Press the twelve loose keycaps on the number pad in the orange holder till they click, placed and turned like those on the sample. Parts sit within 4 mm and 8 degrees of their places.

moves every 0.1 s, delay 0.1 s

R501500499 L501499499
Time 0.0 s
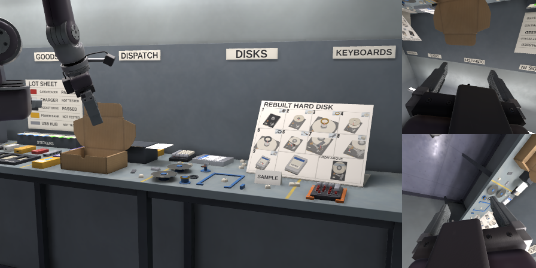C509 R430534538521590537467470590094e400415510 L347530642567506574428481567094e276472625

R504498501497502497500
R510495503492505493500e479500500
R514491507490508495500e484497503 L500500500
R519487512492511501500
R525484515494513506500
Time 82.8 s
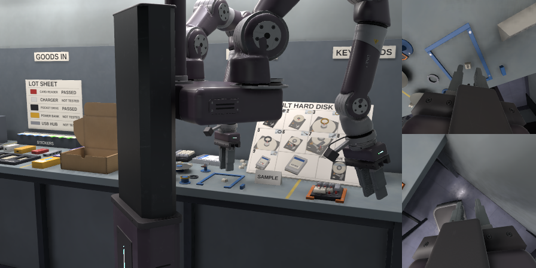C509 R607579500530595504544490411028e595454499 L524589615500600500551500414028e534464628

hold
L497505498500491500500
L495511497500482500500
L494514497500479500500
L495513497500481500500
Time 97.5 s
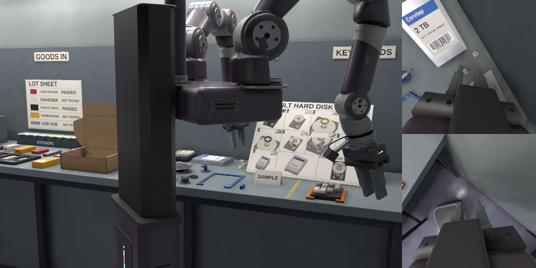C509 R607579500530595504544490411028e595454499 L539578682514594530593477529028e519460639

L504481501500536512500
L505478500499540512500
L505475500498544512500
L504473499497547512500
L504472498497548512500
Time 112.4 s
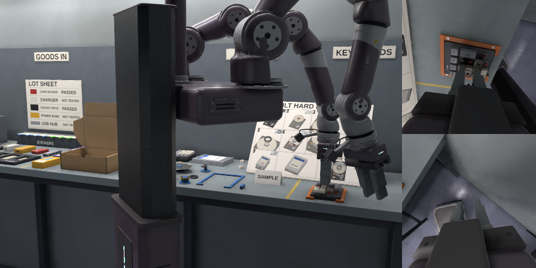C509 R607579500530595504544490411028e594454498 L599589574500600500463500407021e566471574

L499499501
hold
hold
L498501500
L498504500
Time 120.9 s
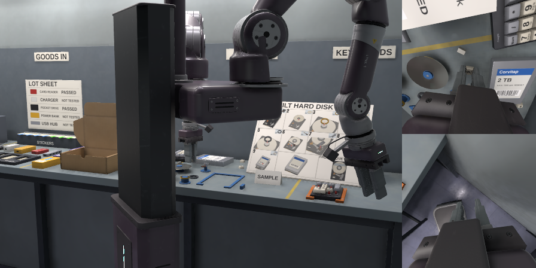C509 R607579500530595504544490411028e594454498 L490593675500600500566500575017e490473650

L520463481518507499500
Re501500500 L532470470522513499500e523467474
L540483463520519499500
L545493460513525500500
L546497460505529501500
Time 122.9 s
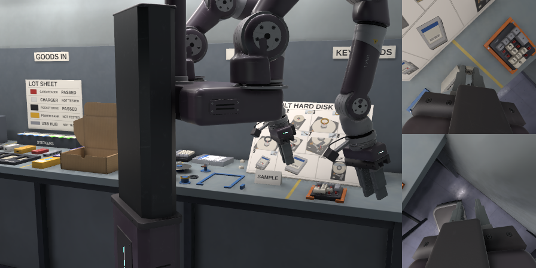C509 R607579500530595504544490411028e594454498 L578579599531594510513506401017e553456593

L547502460503530505500
L545508461500524514500
L541515464498516524500
L529520474499511523500
L515522484499509514500
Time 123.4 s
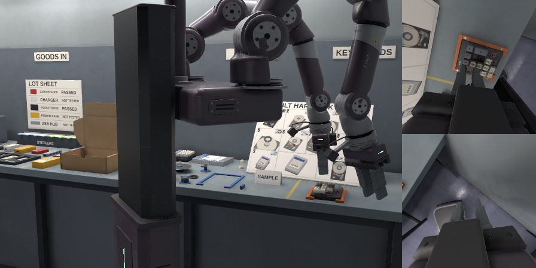C509 R607579500530595504544490411028e594454498 L602584579509600501470504405017e563463578

L505517493499506506500
hold
hold
hold
hold
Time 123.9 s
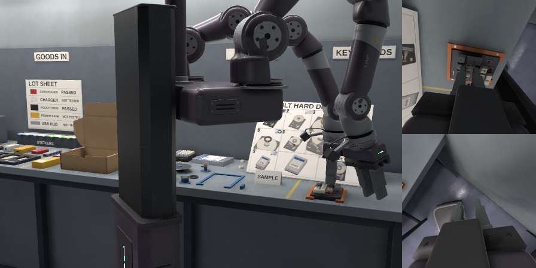C509 R607579500530595504544490411028e594454498 L604589577500600500463500407017e567474575

hold
L499500501
L499500502
hold
hold
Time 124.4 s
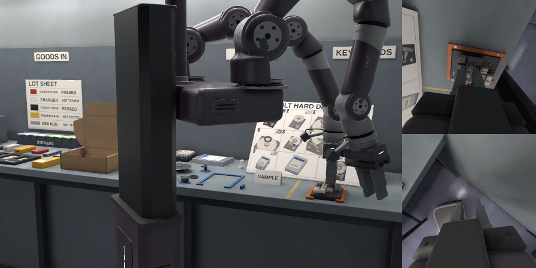C509 R607579500530595504544490411028e594454498 L604590577500600500463500407017e567474576

L498502501
L498504501
L498504501
L499502500
L499501500
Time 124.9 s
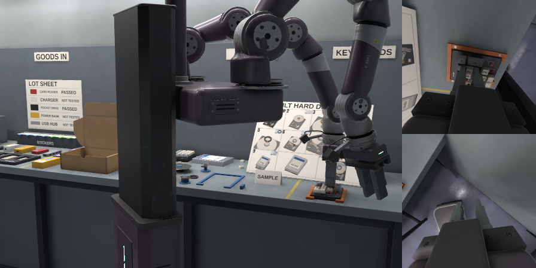C509 R608579500530595504544490411028e594454498 L604591577500600500463500407017e567476576

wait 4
L498500500
hold
hold
L498499500
hold
hold
L498499501
L498498501
L498499500
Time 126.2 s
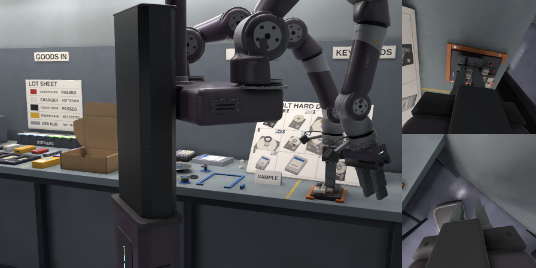C509 R607579500530595504544490411028e594454498 L604591577500600500463500407017e567476576

L499500500
hold
hold
L499500501500500500510
L499500501500500500504
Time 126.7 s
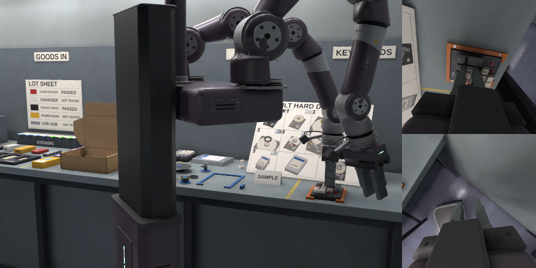C509 R607579500530595504544490411028e594454498 L604591577500600500463500407017e567476576

hold
hold
L499498500
L499497500
L499496500
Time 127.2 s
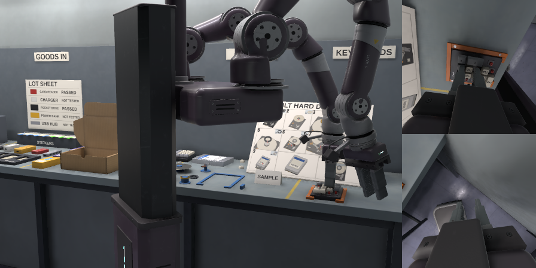C509 R607579500530595504544490411028e594454498 L604591577500600500463500407021e567476576

L499494500
L499493500
hold
L498499501
hold
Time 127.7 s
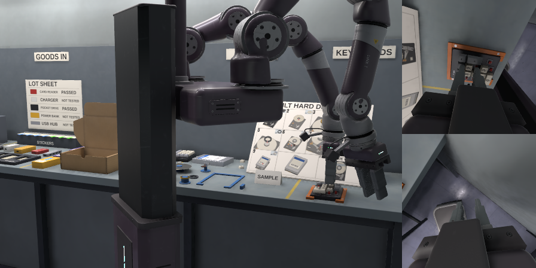C509 R607579500530595504544490411028e594454498 L604589577500600500463500407021e566474576

hold
L499499500500500499479
hold
hold
hold
L498501500
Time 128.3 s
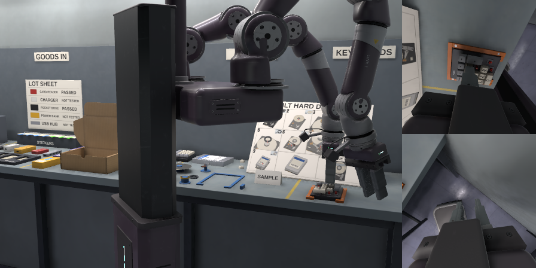C509 R607579500530595504544490411028e594454498 L604589577500600500463500407000e566474576

L498504499
L498507499
L498510500
L498511500
L498511500
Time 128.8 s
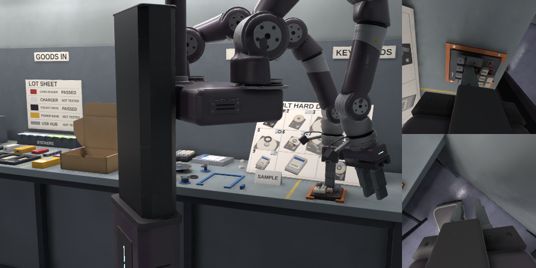C509 R607579500530595504544490411028e594454498 L604592577500600500463500407000e567476576

L498513500
L498515501
hold
L498516501499500501500
hold
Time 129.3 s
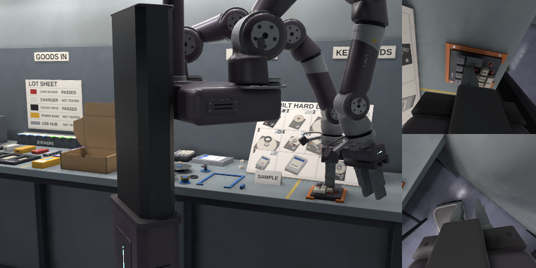C509 R607579499531595505544490411028e594454499 L604592577501600501463501407000e567477576

hold
L498505500
L497493501500500499500
L487477503500500493500
L473464506501500484540
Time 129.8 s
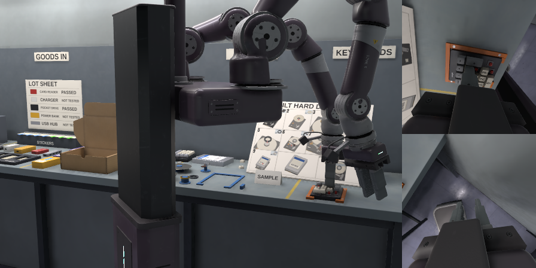C509 R608579500530595504544490411028e594454498 L604592577501600500463500407000e567476576

L456468510501500478540
L445480513502500477540
L439491517503500486519
L436496522503500496500
L437499525503499503500
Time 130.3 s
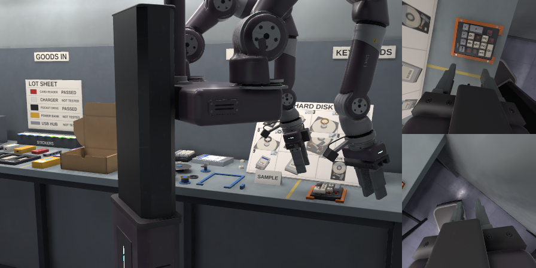C509 R607579500530595505544490411028e594454498 L580579582532595503465515407059e555456580

L437500529503497506500
L440500536502493508500
L445500543502488508500
L453501551502485506500
L463501557503483503500
